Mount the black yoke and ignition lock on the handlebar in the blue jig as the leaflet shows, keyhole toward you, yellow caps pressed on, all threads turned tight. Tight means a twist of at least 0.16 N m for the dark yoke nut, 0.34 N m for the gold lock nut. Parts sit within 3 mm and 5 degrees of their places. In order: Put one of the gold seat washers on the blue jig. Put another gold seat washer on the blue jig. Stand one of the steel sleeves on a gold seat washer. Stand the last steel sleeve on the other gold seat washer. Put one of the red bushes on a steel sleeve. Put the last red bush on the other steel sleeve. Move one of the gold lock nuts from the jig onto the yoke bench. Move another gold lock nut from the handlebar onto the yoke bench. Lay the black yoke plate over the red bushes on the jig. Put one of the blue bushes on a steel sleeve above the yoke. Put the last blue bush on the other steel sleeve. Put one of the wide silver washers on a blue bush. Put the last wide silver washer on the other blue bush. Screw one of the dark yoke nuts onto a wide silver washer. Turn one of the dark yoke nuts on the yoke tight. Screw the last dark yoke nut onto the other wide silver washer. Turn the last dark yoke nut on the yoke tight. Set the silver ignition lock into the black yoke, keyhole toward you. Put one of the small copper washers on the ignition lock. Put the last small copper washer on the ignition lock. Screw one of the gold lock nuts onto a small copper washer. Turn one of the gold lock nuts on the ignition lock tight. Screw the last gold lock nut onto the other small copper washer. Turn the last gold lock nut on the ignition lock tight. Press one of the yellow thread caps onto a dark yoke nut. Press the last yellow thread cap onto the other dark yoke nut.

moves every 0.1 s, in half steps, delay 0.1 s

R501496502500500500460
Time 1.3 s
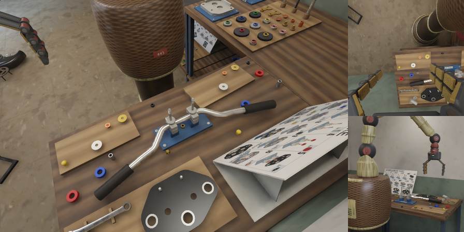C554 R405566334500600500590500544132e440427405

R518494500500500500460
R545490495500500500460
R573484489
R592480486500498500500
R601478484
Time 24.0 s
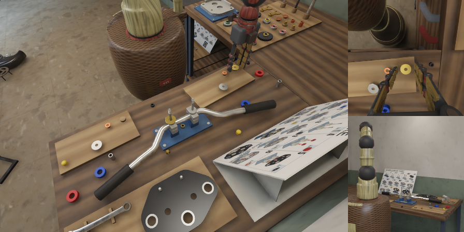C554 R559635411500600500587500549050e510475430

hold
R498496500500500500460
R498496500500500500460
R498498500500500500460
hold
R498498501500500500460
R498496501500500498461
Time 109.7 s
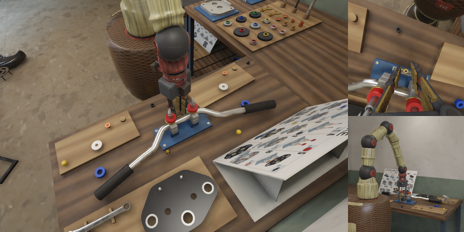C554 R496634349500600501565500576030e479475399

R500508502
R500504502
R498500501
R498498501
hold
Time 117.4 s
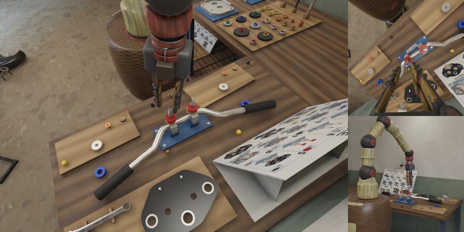C554 R492596330489599503597511479032e474464407

R507520440501574504500
R504536441501572502500
R502556443501570502500
R500578459501560502500
R497592479500544502500
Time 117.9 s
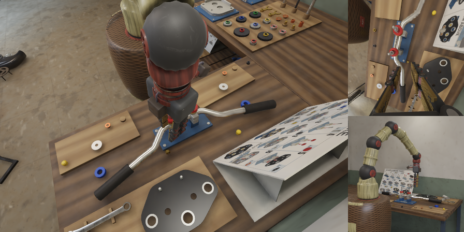C554 R493605314490599513564516425032e478475387

R492600498498526501500
R491596510
R492580515
R495556513
R498530508
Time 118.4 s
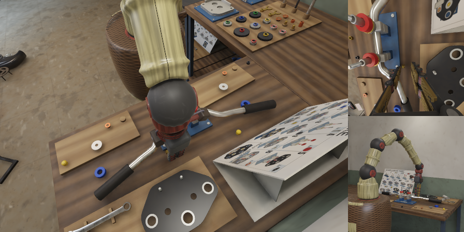C554 R491629311492598515546517413032e479488375

R499510506
hold
hold
hold
hold
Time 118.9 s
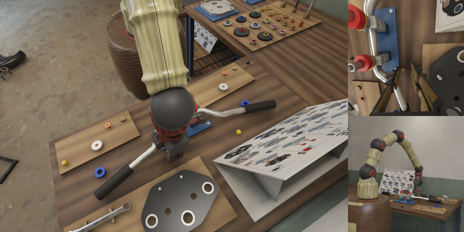C554 R491633312492599515547517413032e479490373

R500500502
R495502503
R493504504
R493504504
R495506505
R497508503
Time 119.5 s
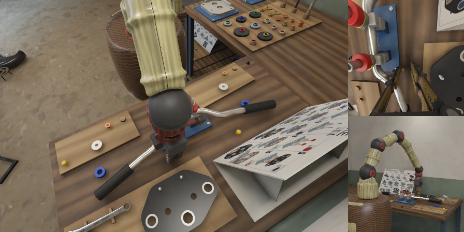C554 R490635313492599514547517413032e479490373

R497508503
R498506501
R500504502
R500500502
hold
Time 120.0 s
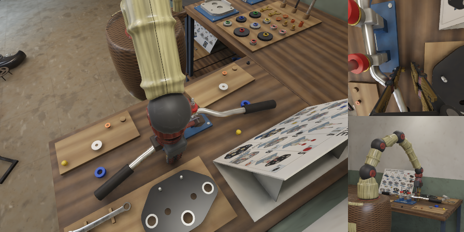C554 R490637313492599515547517413032e479492372

hold
R502496499
R503494495
R506492491
R504492491
R504492493
R503494495
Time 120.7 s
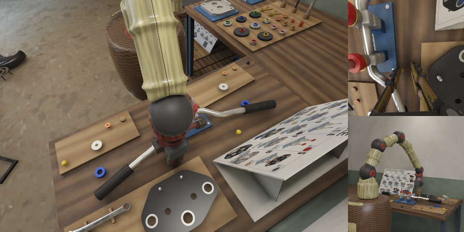C554 R491636311492599515547517413032e480492371

R505488495
R503480497
R500470500
R497468503
R499478504
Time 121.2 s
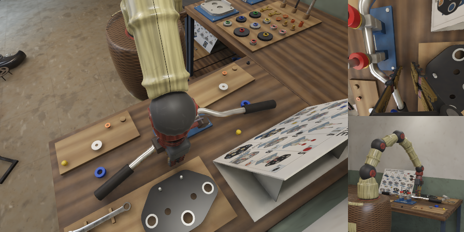C554 R492632310492599514547517413032e480491372

R499490504
hold
hold
hold
hold
R497502505499500498500
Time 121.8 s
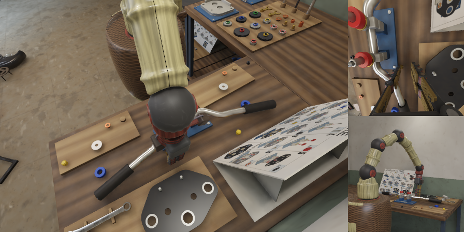C554 R491631310492599515547517413032e479489373

R495510511495500497500
R493514513495500497500
R493512513495500497500
R494508507495500497500
R496508507
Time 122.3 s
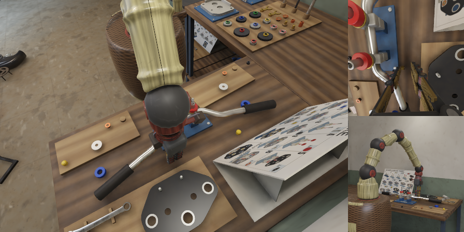C554 R490633312494599511547513413032e478489374

R499504504
hold
R500498502
hold
hold
R500500502
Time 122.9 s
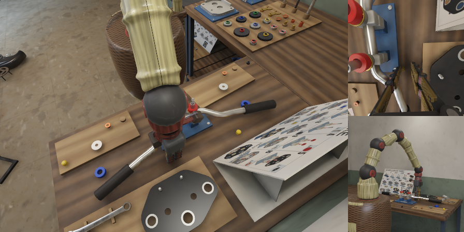C554 R490635312495599510547511413032e478489375

R500504502
R500506502
R500506502
R500506502
R500506502
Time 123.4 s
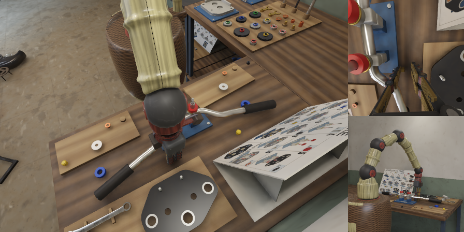C554 R490637312495599510547511413032e478490374

hold
hold
hold
R500496498
R501494494
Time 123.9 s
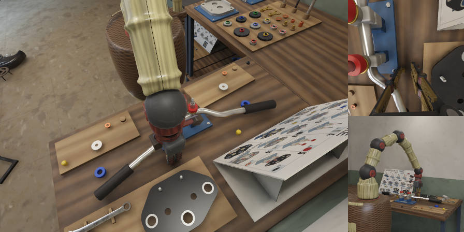C554 R490638312495599510547511412031e478491373

R504492493
R504492493
R506494493
R504494493
R503496495
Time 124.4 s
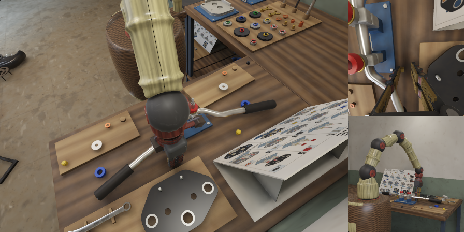C554 R491637310495599510547511413032e479491373

R503494495
R503486497
R502476499
R499470504
R496472507
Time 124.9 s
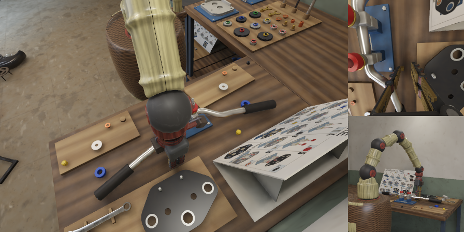C554 R492634309495599510547511413032e479491373

R497480505
hold
hold
hold
R500496502
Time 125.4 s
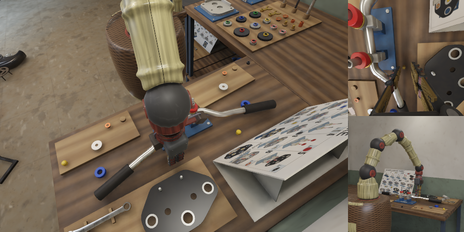C554 R492631309495599510547511413032e478488375

hold
hold
hold
R500484500498488500500
R500472500498472500500
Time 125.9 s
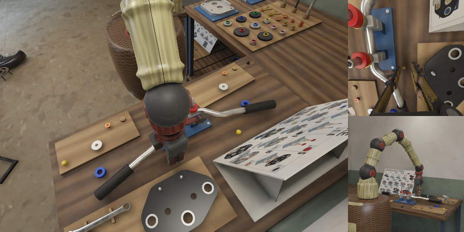C554 R492631309495599510548511413032e478488375

R500474502497452497500
R497488503497438497500
R497498503497432497500
R498500501499430496500
R497500505499430496500
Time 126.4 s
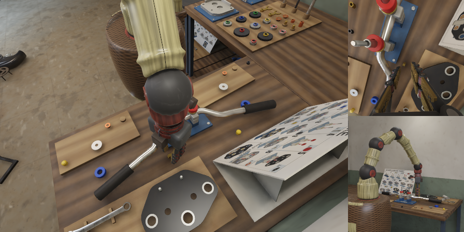C554 R491628309494600504583508445032e478485378

R497498503497432495500
R497498505499432496500
R497498505499430496500
R497500503501430494500
R497500503501432494500
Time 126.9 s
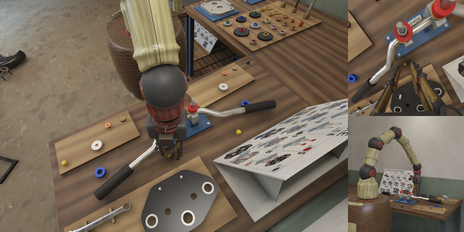C554 R491628310496600500600504504032e477483380

R497502503501434496500
R497504503501440496500
R499512504501460496500
R499520504500480498500
R500516502
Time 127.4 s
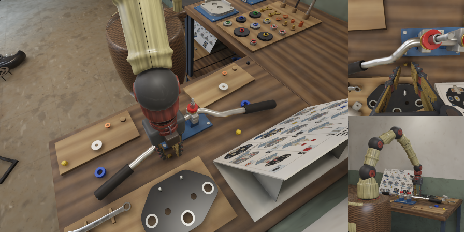C554 R490631310500600500587500550032e476484380

hold
R500496502
hold
hold
hold
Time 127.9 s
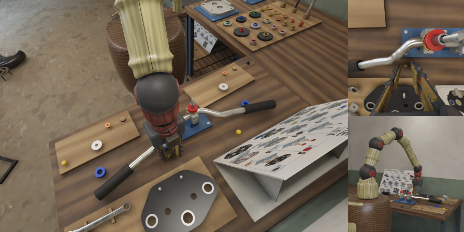C554 R490633310500600500586500551032e476485379

R500466502
R500432502
R500404500
R499404504
R500422502
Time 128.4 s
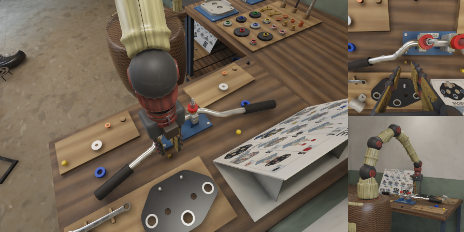C554 R490619310500600500586500551032e475479384

R500448500
R500476500
hold
R500496502
hold
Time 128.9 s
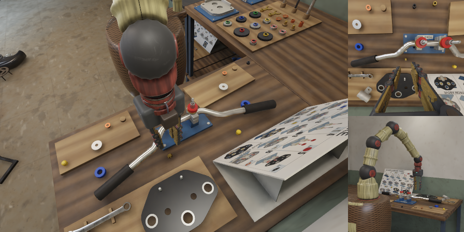C554 R490610310500600500586500551032e474474389

hold
hold
hold
R500488502500484500500
R499482504500468500500
R501492504500450500500
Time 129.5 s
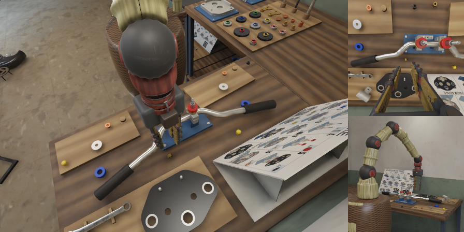C554 R490610310500600500584500554032e474474390

R501512506500438500500
R501524506500430500500
R499524504500428500500
R499524504500428500500
R501522506500428500500
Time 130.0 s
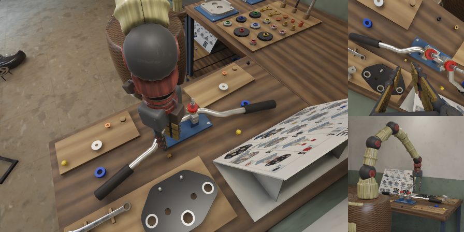C554 R491613311500600500544500590032e474475389

R500524508500428500500
R501524506500428498500
R499526506500432498500
R499524504500440500500
R499526504498458500500
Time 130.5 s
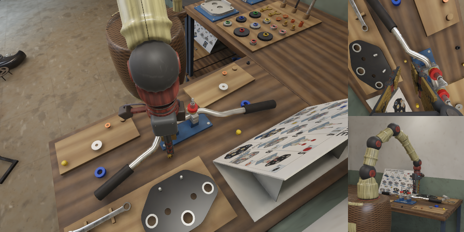C554 R491620312500600501482499598032e475478386

R501526502498478500500
R499518504
hold
hold
R500496502500500500500
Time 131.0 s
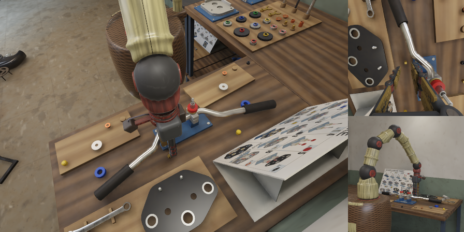C554 R491625312500600500463500593032e476481383

R500496502
hold
hold
R500484502500514500500
R498472500500532500500
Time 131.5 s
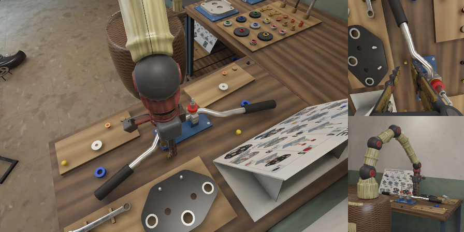C554 R491625312500600500463500593032e476480383

R499478498500552500500
R498494500500564500500
R498504500500572500500
R499504498500574500500
R499504498500574500500
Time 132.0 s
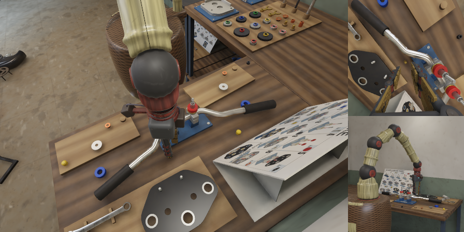C554 R491623311500600500514500599032e475479384

R499504498500572500500
R496504499500572502500
R496506499500572502500
R499518498498568500500
R500530498498560500500
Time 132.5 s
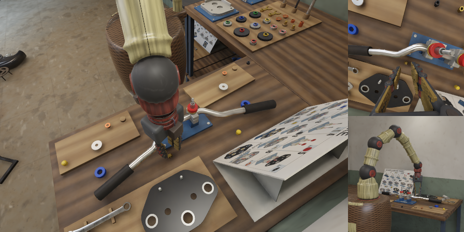C554 R490625310500600500571500570032e475481383

R500536500500538500500
R500532502
R500518502
hold
hold
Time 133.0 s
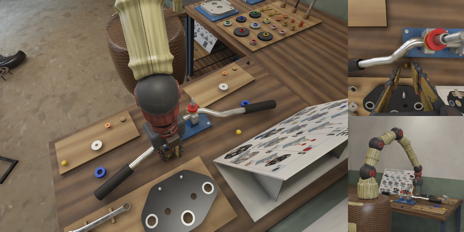C554 R490633310500600500585500552032e476485378

hold
hold
hold
R500478502500486500500
R499462504500468500500
R499458504498446500500
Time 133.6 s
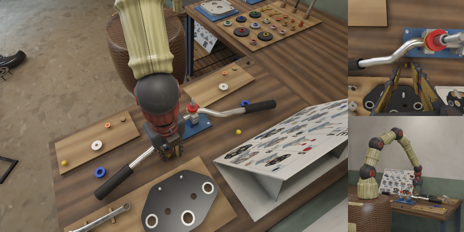C554 R490632310500600501583500555032e476485379

R501470506500432500500
R501476506500424500500
R501478504500424500500
R501478506500424500500
R501478506502424500500
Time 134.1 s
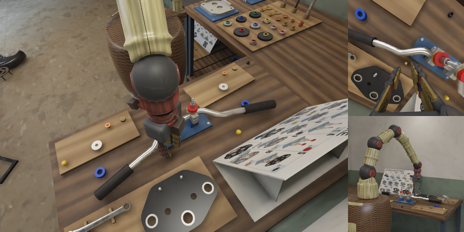C554 R491624311500600500539500592032e475480383

R501478506502422500500
R501480506500424500500
R501490506500426498500
R499504506500434498500
R499522504500458500500
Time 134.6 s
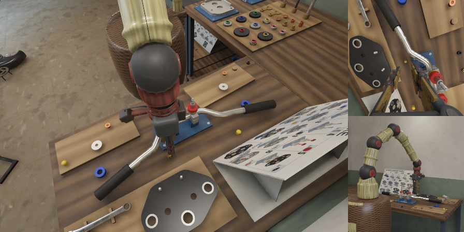C554 R491620312500600500472500596032e475478386

R500530502500482500500
R500520502
hold
hold
R499496504
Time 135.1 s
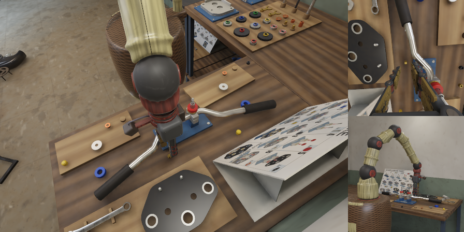C554 R491625312500600501454499589032e475481383

hold
hold
hold
hold
R500474502498512500500
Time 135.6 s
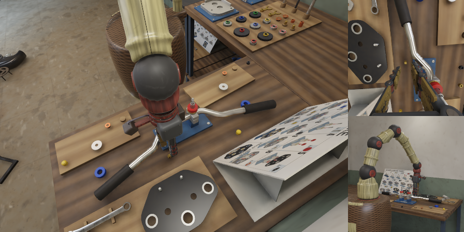C554 R491625312500600500454500589032e475481383

R500454500498528500500
R499464498500550500500
R498494500502566500500
R499514498502576500500
R499516494500578502500
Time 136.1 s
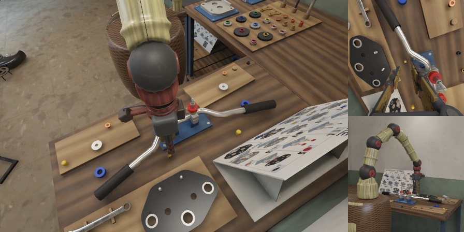C554 R491620312500600500485500599032e475478386

R499516498500578502500
R498516500498578500500
R498516500498578500500
R497518497500578500500
R499518498500576500500
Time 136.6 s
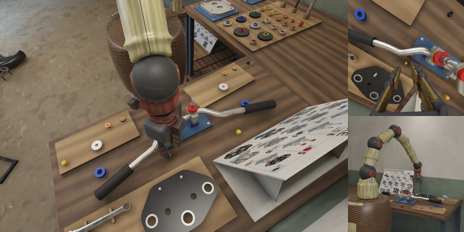C554 R491625311500600500552500585032e475481383

R499520498500570500500
R498524500500548500500
R498526500500526500500
R500516502498510500500
hold
